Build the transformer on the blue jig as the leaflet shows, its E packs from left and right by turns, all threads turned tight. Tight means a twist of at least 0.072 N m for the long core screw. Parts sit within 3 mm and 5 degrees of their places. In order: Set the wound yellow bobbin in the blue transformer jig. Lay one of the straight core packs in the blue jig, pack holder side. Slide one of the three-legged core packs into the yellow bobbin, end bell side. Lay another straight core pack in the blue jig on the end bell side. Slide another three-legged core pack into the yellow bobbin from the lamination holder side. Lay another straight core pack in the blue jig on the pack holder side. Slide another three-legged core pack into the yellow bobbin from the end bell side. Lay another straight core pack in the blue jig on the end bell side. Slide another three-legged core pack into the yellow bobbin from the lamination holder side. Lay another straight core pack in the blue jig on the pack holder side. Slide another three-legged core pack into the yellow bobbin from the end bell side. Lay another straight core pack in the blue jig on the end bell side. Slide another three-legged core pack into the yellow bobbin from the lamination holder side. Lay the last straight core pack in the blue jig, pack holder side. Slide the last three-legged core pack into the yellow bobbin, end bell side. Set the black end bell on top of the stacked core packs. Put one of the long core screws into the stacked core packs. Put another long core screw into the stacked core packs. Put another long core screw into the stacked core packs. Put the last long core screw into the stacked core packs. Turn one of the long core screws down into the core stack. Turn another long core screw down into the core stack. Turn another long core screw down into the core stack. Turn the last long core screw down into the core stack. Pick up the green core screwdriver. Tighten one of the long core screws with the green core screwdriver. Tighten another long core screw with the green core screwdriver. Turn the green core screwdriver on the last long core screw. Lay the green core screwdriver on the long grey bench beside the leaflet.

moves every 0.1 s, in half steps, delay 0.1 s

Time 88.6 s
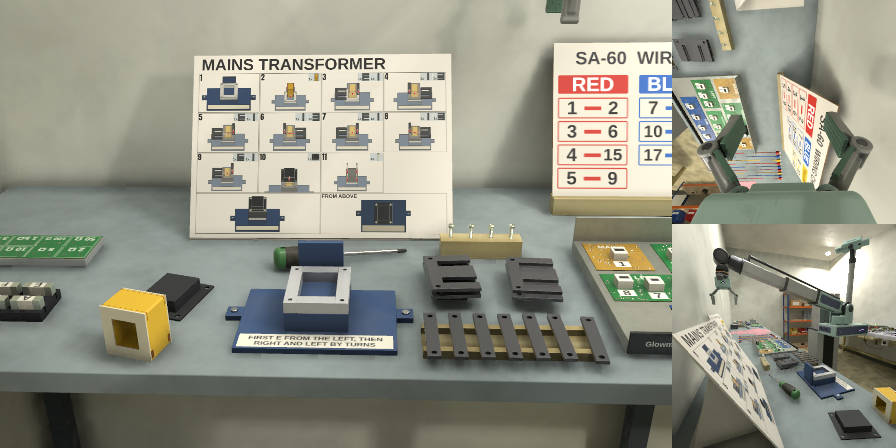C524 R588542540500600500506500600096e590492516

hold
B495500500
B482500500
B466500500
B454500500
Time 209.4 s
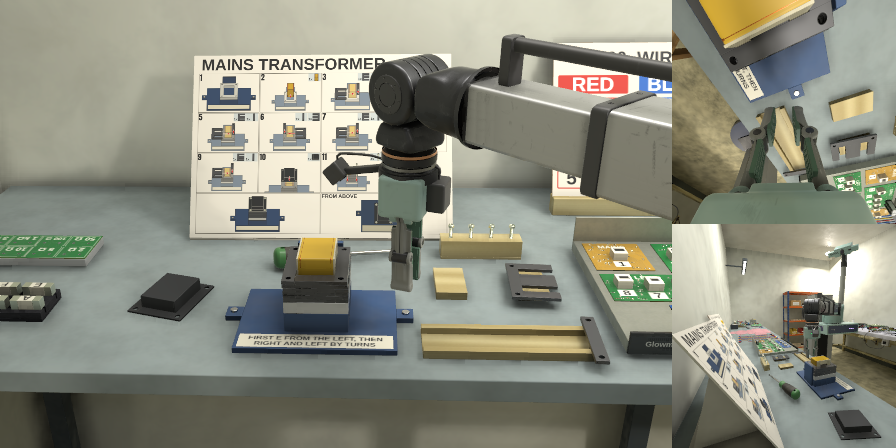C524 R527604445500600500552500585021e546548424

R656532426500610500500
R657532425499610498500
R656530426499608498500
R645526432499602498500
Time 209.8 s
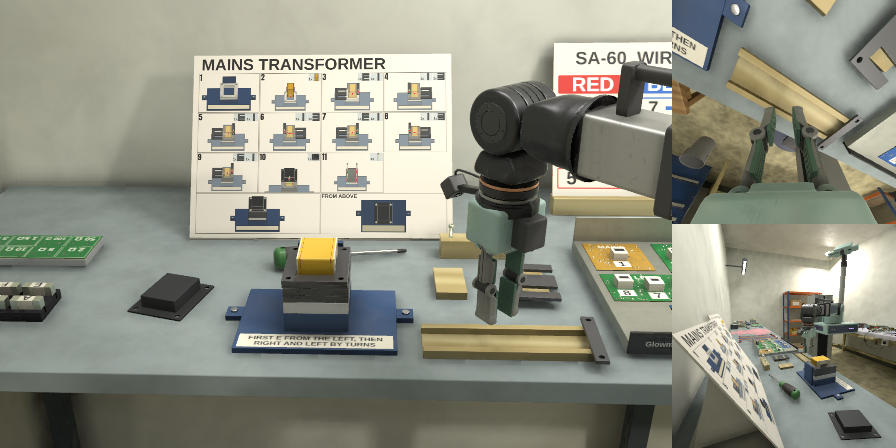C524 R550609435499600500589500546021e564551414

R627522440500590500500
R589514458500564500500
R553510476500538500500
hold
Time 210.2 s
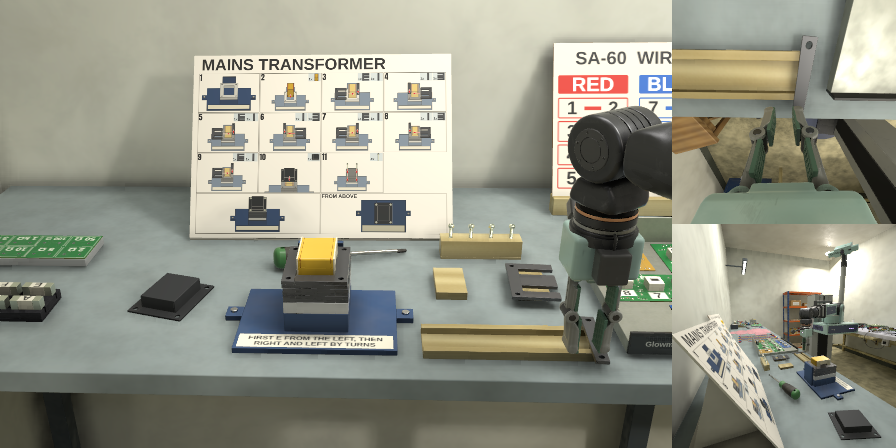C524 R571612424499600500600501495021e584554402

hold
hold
R502500499
hold
hold
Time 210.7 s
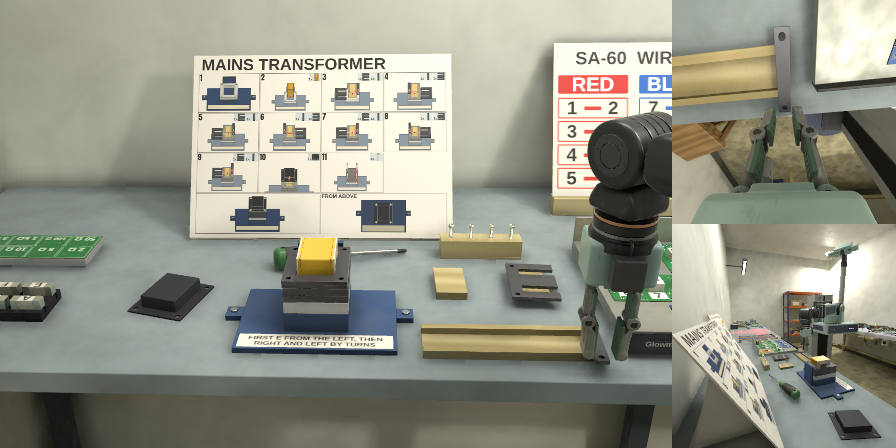C524 R574613423499600500599500488021e586555401

hold
R500506500
R500512500
R500518500
R500518500
hold
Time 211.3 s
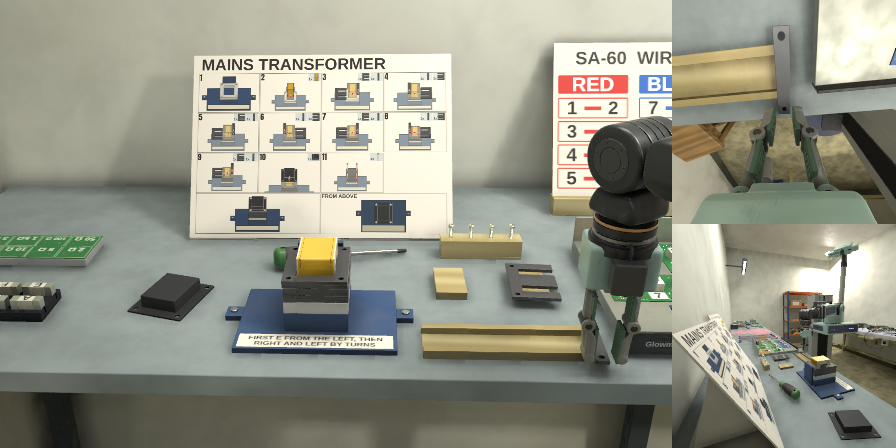C524 R574615423500600500599500488021e586557401

hold
hold
R500500500500500500478
hold
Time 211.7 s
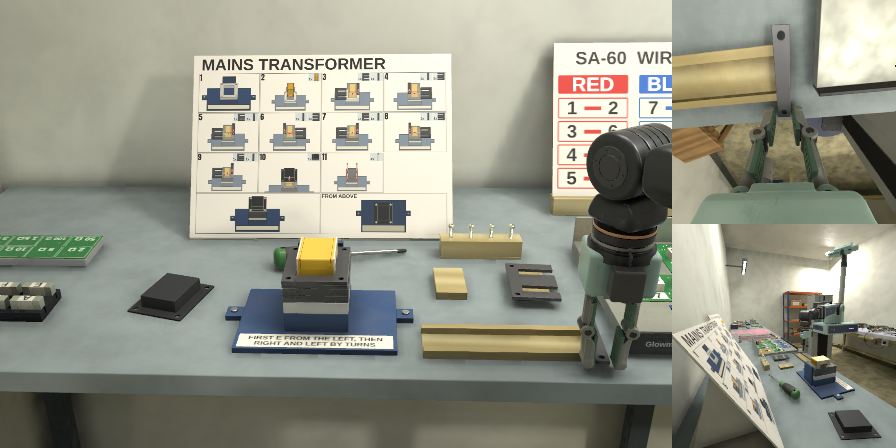C524 R574616423500600500599500488021e586557401

hold
hold
hold
hold
R484494504
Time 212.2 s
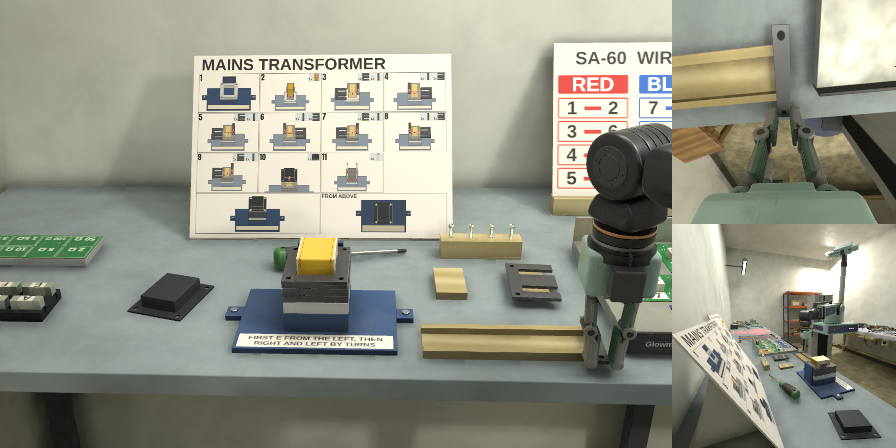C524 R574616423500600500599500488015e586557401

R465486510
R428472519
R397458529500498500500
R373442535500496500500
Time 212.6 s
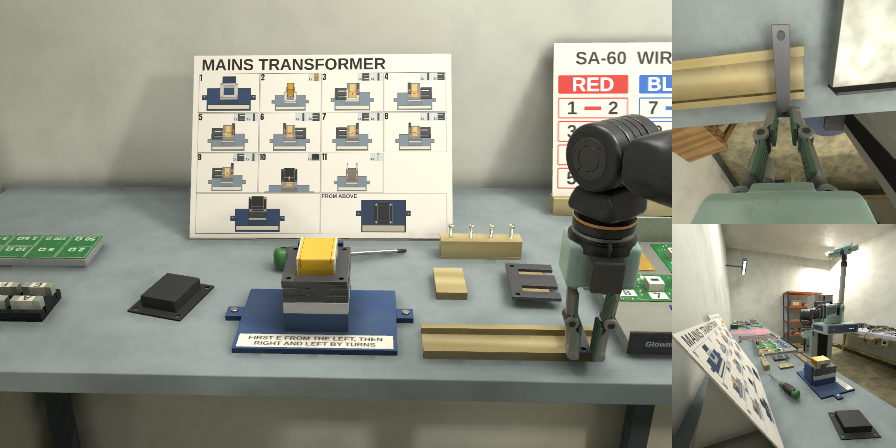C524 R565612426500600500599500488015e578554404

R359432539
R355430539500496500500
R352434538
R352448538500496500500
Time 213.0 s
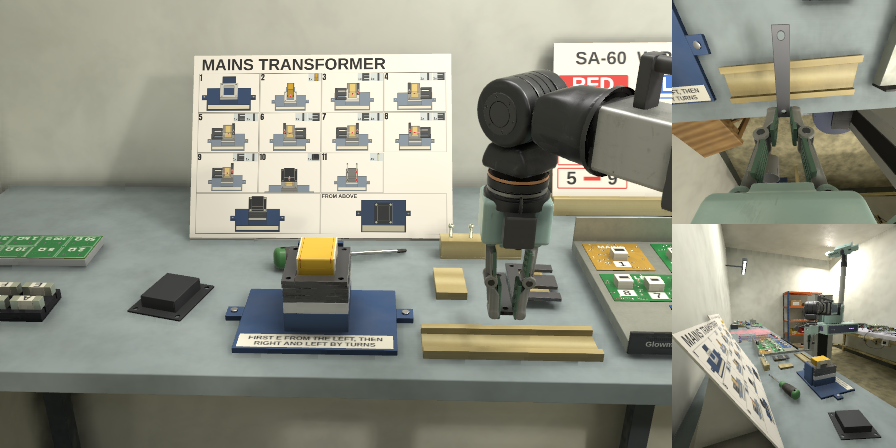C524 R544603431500600500600500490015e562547410

R355460539
R355476539501496502500
R356488538
R368498534501496502500
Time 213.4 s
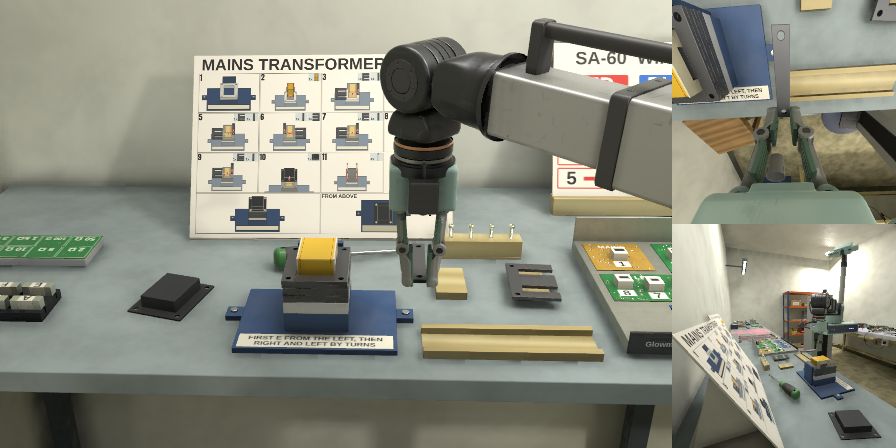C524 R517596438500600500600500492015e534541420

R388504529
R423508522
R457508512
R481506506
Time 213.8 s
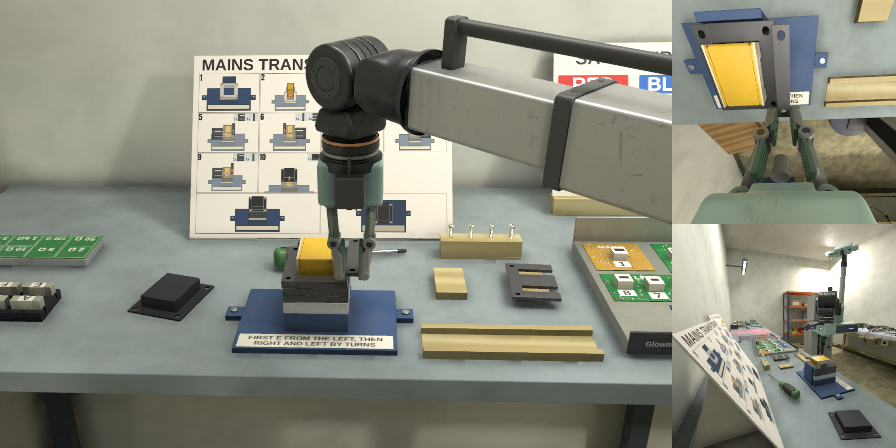C524 R502597442500600500600500493015e520541425

R494504501
hold
hold
hold
R497502504500498500500
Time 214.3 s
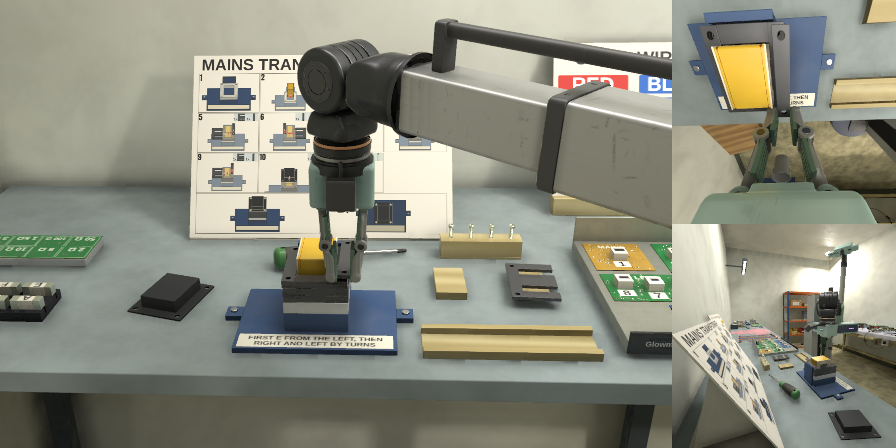C524 R501598443500600500600500493015e519542425

R494506506500496500500
R494506506
R496506505
R498506501
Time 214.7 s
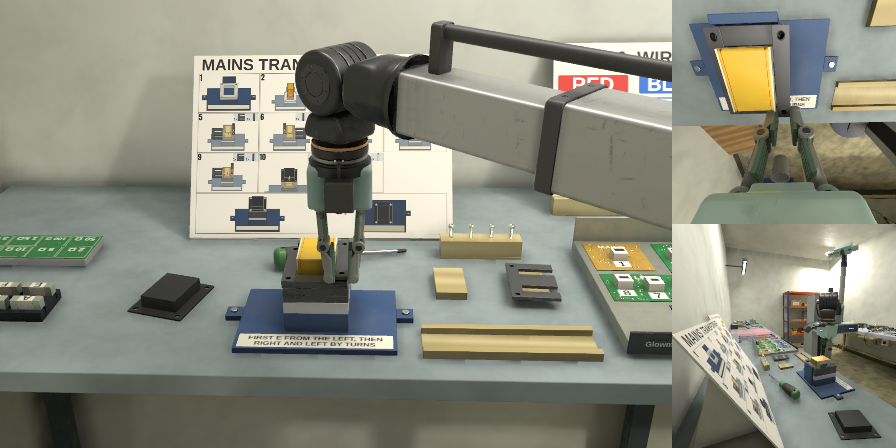C524 R501599443500600500600500495015e519542425

hold
hold
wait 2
R500500500500500500510
R500500500500500500506
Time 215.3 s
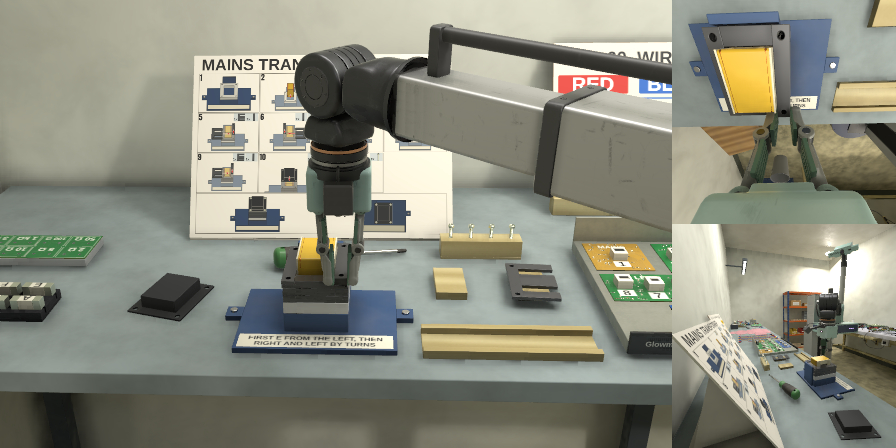C524 R500599443500600500600500495015e518543426

hold
hold
hold
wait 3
R500482500
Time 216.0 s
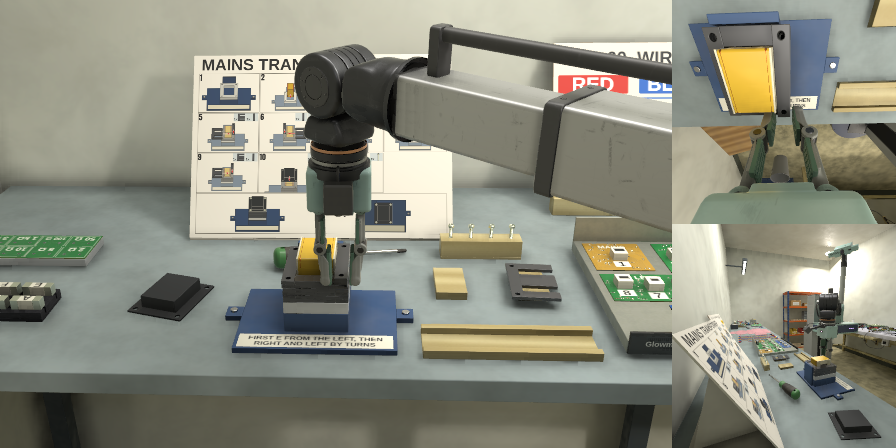C524 R500599443500600500600500495021e518543426

R501462502500502500514
R509452504500506500500
R521454509500514500500
R541470516500528500500
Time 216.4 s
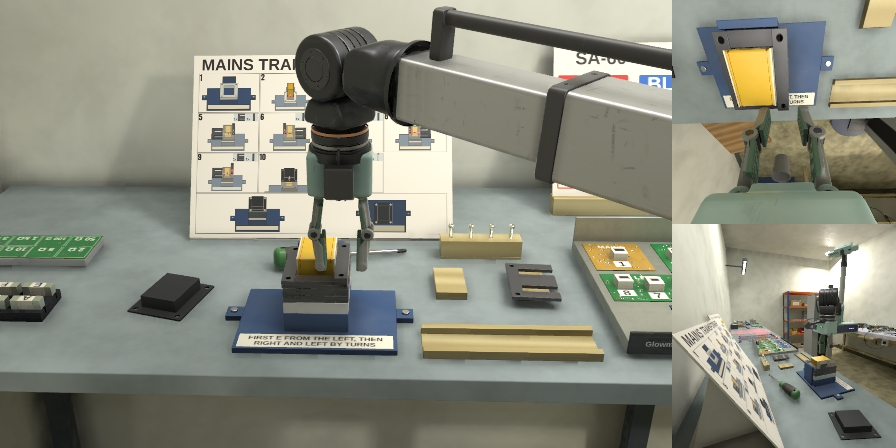C524 R502593444500600500600500492035e519538426

R562484525500546500500
R589498538500566500500
R615508547500582500500
R633520555500596500500
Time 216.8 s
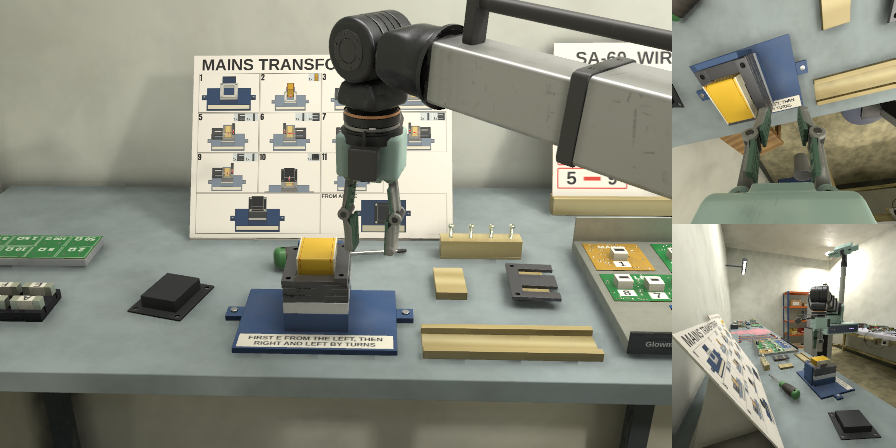C524 R512591448500600500594500466035e527536429

R644532558500604500500
R648548562500608500500
R650562561500608500500
R646572559499606498500
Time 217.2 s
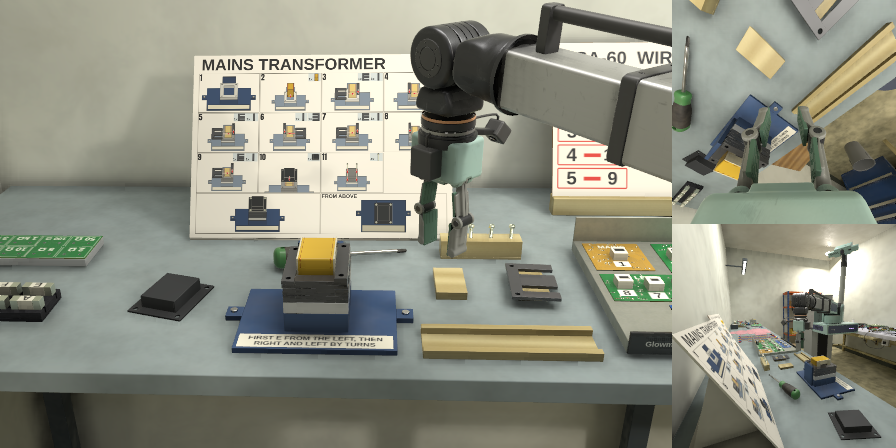C524 R536597458500600500559500420035e547540436

R638572556500600500500
R618566549500588500500
R597556540502572499500
R570540528501552497500
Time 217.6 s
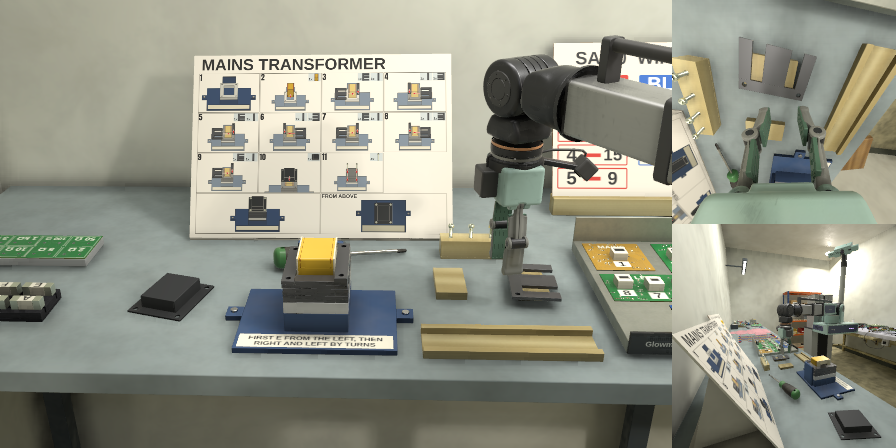C524 R559610468499600500503500400035e570552445

R547526520501534497500
R526514511500518500500
R512508505500508500500
hold
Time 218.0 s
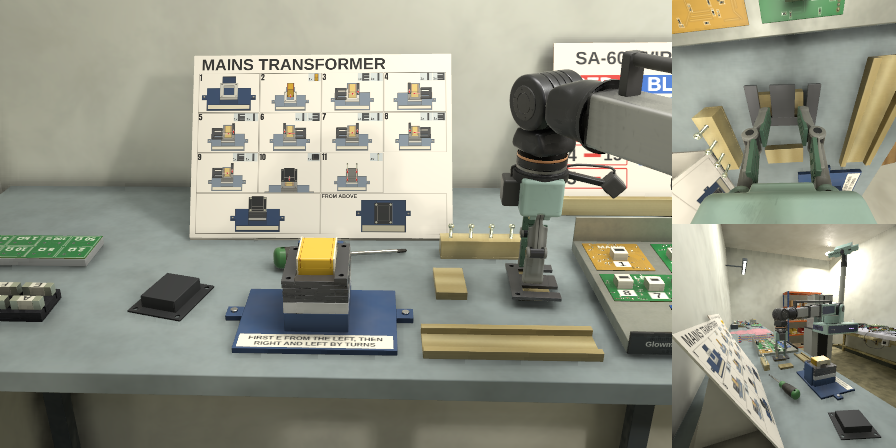C524 R565613470500600500488500401035e575555447

hold
hold
R500506500
R500512500
R500516500
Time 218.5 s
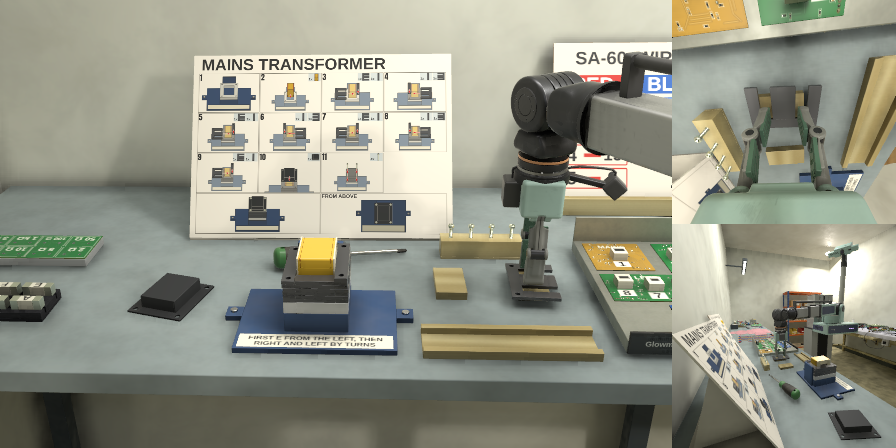C524 R566614470500600500488500401035e575556447

R500516500
R500512500
hold
hold
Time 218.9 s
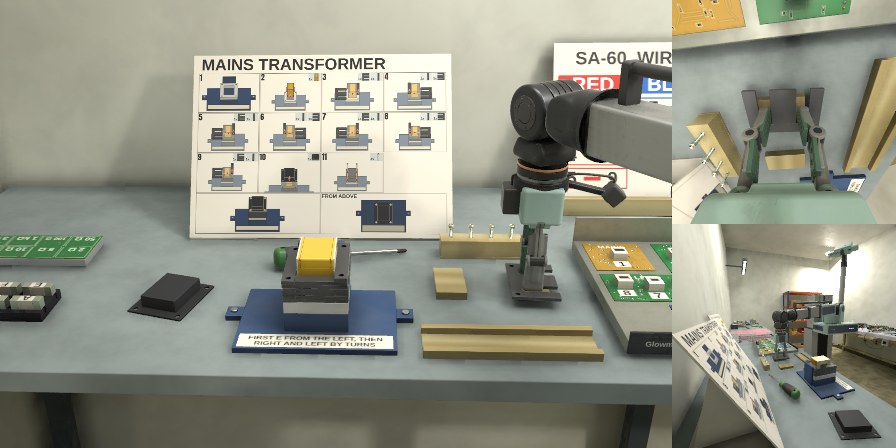C524 R566616471500600500488500401035e575558448

R500500500500500500465
R500500500
hold
hold
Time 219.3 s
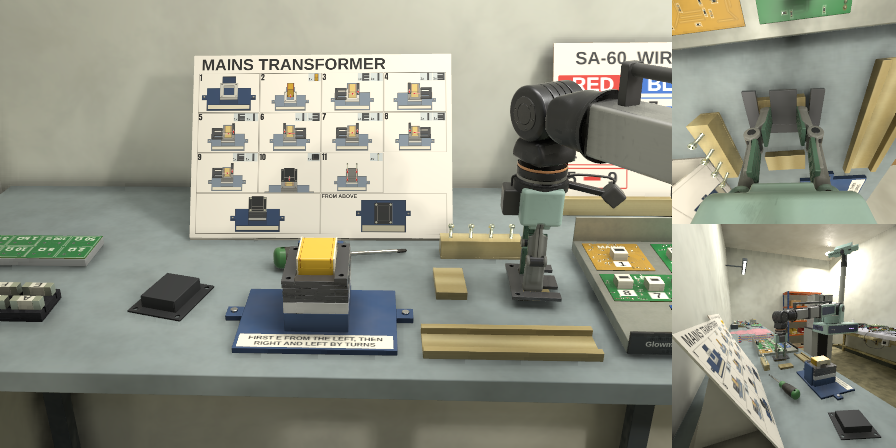C524 R566616471500600500488500401031e575558448

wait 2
R486494499
R468488495
R435474490
R407460485500498500500
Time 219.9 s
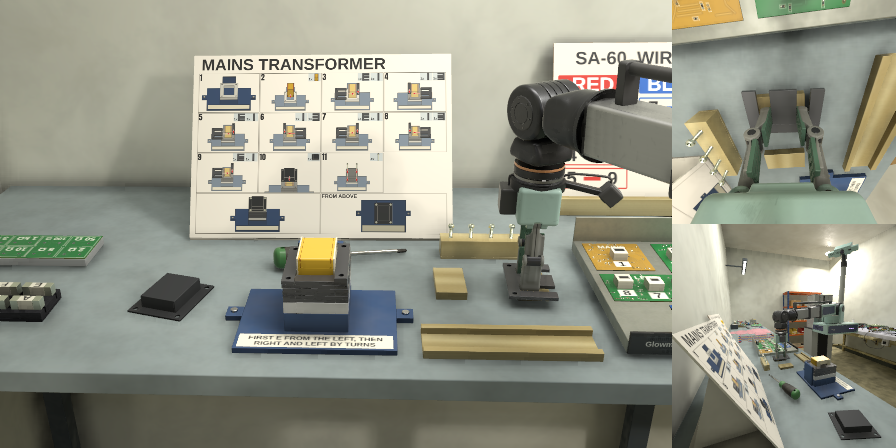C524 R564616470500600500488500401031e574557447

R380440481
R363426479500496500500
R353418478
R351414477
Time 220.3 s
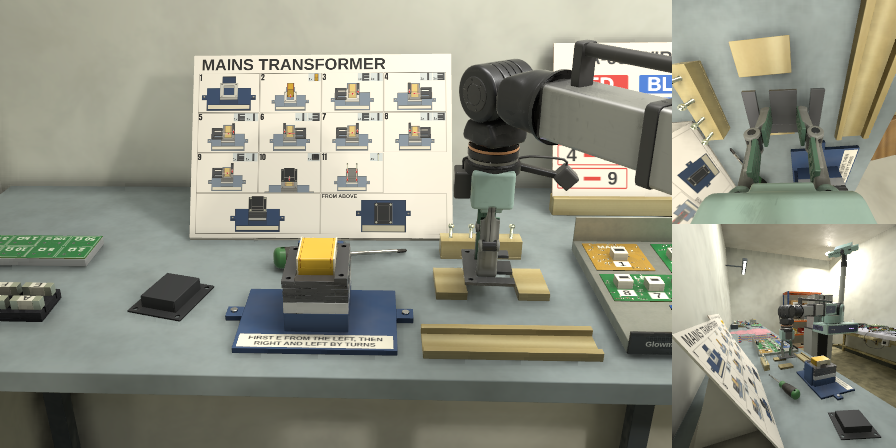C524 R543605467500600500489500401031e553547445

R348418476500498500500
R350424475
R350440475498496501500
R350454475
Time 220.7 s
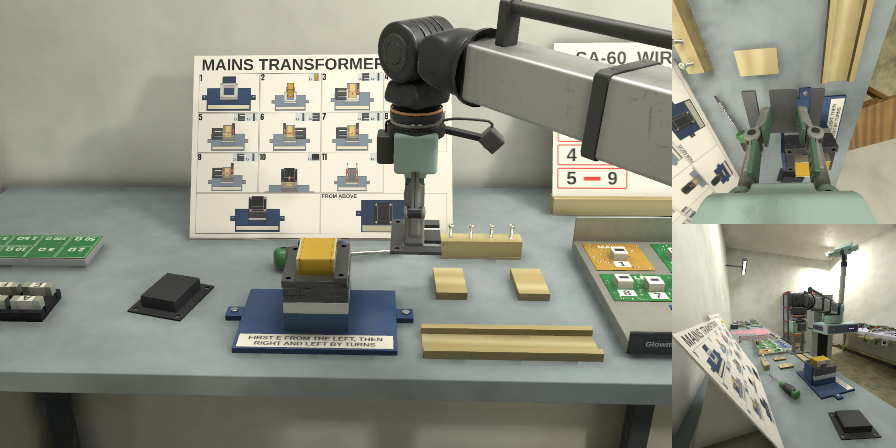C524 R521594464501600500490500400031e536538444

R351470477499496503500
R351484477
R358502478501496502500
R370518480
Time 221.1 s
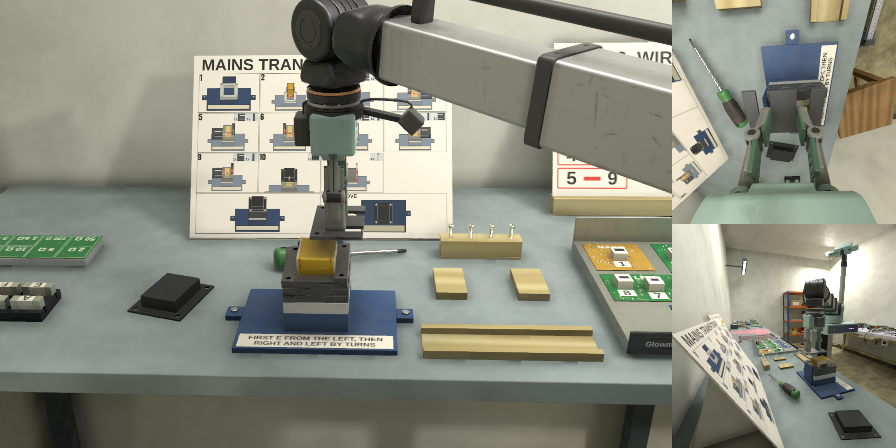C524 R496588460500600500492500400031e513533442

R400538484
R430552488
R460552494
R482542496
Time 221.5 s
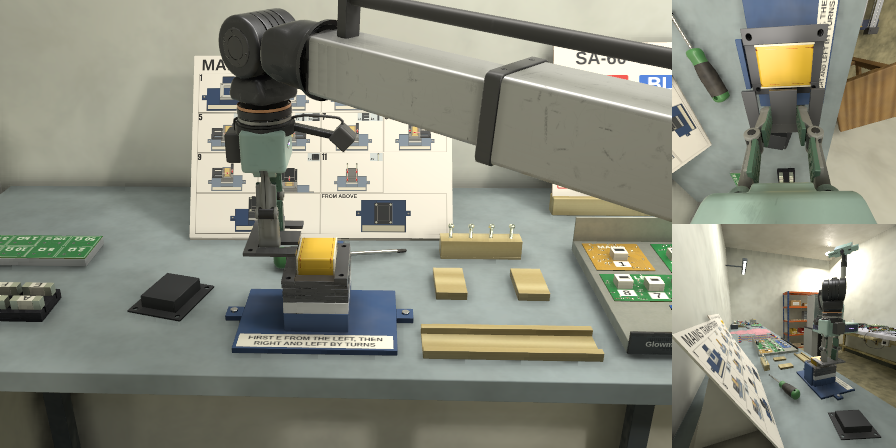C524 R477594457500600500494500400031e495539440

R495524498
hold
R500504500
hold
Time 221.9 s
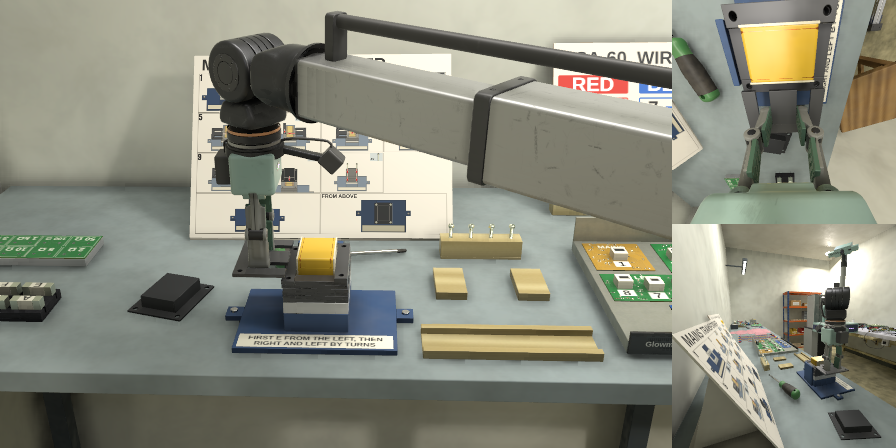C524 R476598457500600500494500400031e494542440

hold
hold
R506500499
R512500498
R520500498
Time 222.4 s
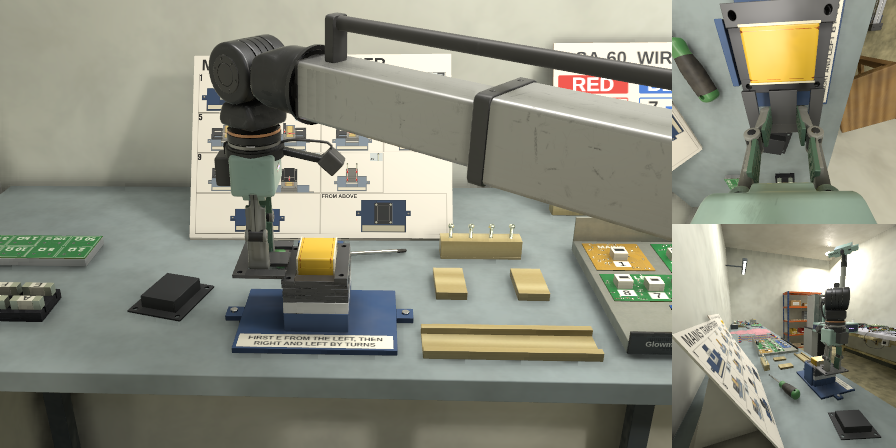C524 R476599457500600500494500400031e494542440

R522500499
R525500500
R527500499
R526500497
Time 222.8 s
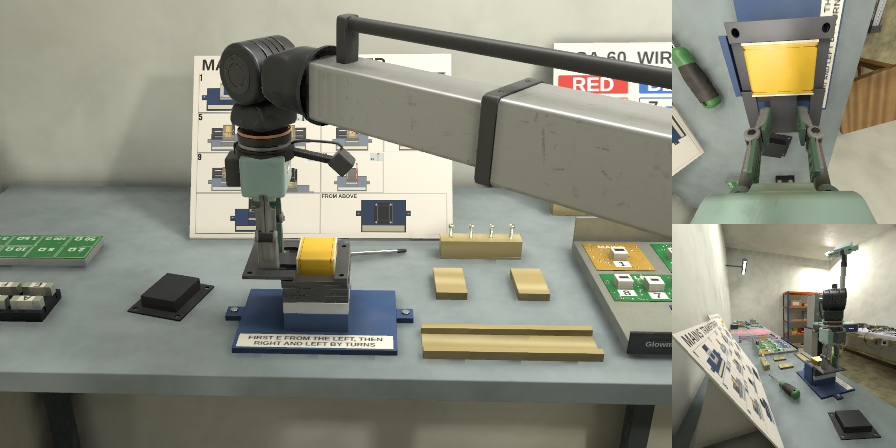C524 R479599456500600500494500400031e498543439

R523500496
R517500498
hold
R504500500
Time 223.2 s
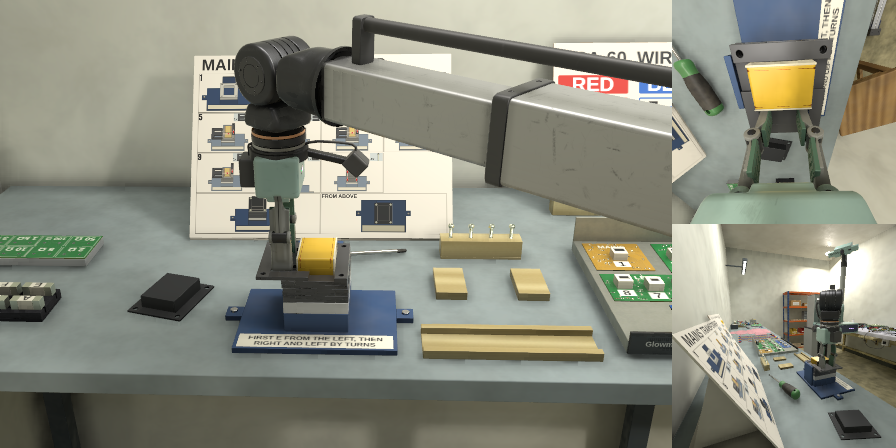C524 R483599456500600500494500400031e501543439

hold
hold
R500500500500500500510
R500500500500500500503
hold
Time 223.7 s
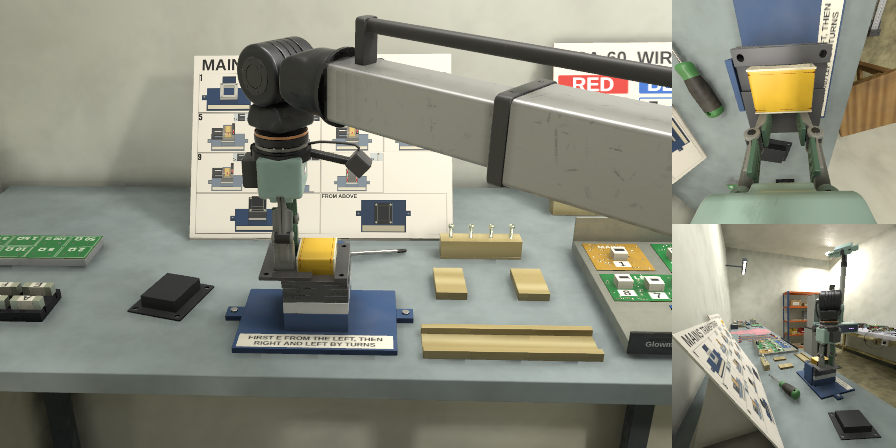C524 R484599456500600500494500400031e502543439

hold
hold
hold
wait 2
R500486500
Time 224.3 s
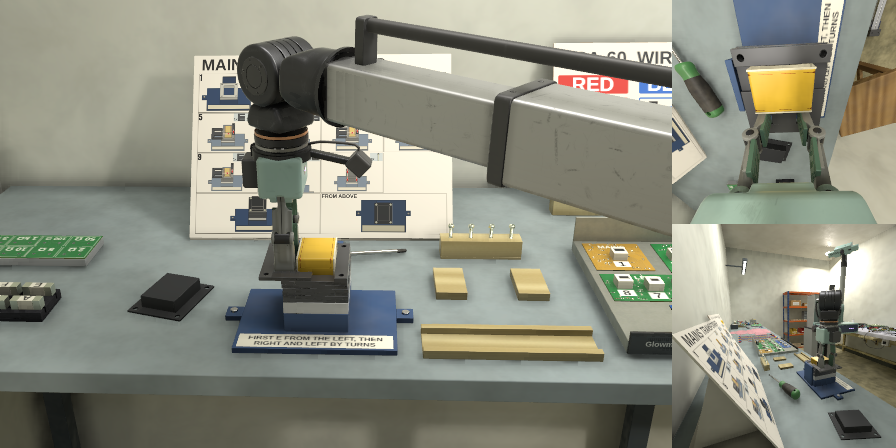C524 R484599456500600500494500400034e502543439

R498474501
R487468501
R471474502
R447488504
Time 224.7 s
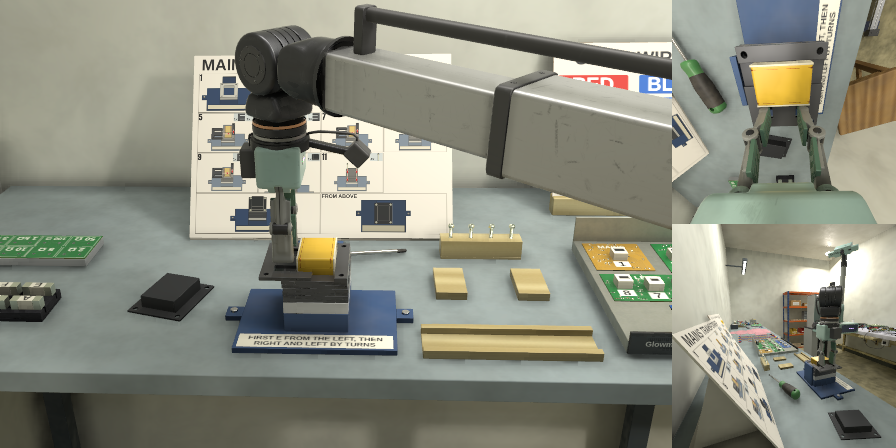C524 R482595456500600500494500400034e500539439

R434502504
R443520504
R463532504
R491532500
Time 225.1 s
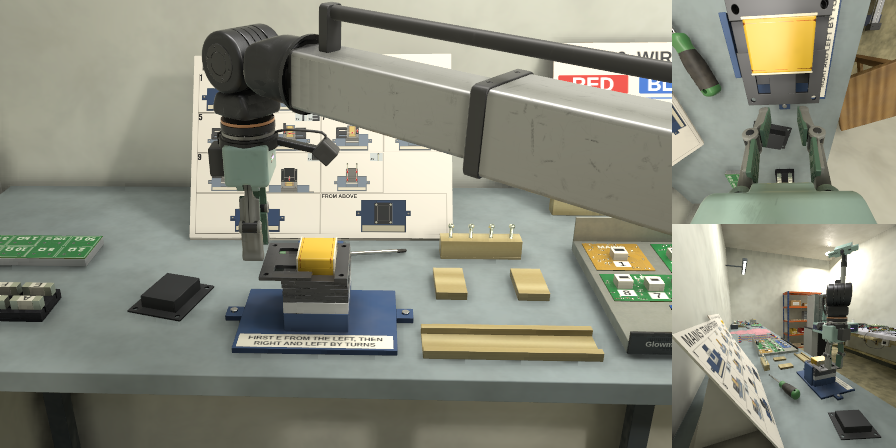C524 R473596457500600500494500400034e493540440

R509524500
R524514498
R533506498
R535502497
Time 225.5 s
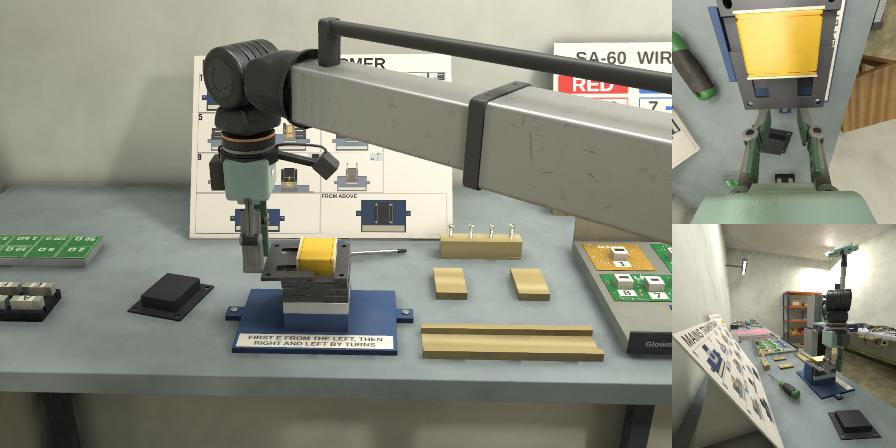C524 R475600457500600500494500400034e494544440

R531500499
R524500498
R516500500
R509500500
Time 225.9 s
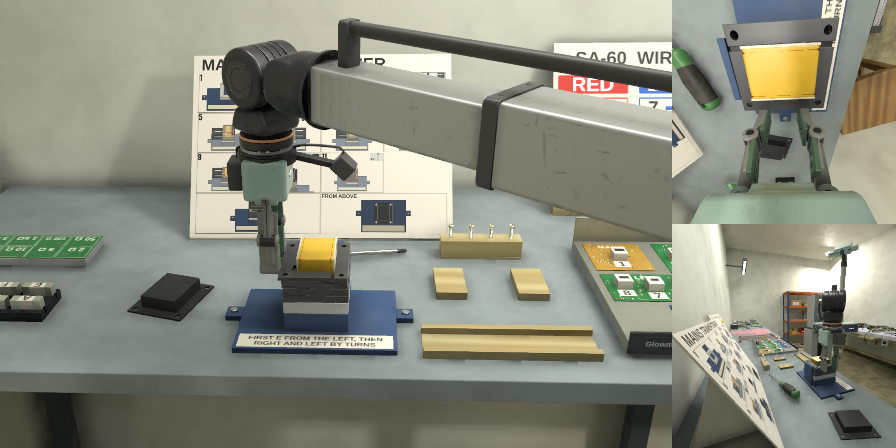C524 R479600456500600500494500400034e498544439

hold
hold
hold
R490502503500490500500
R478506505500478500500
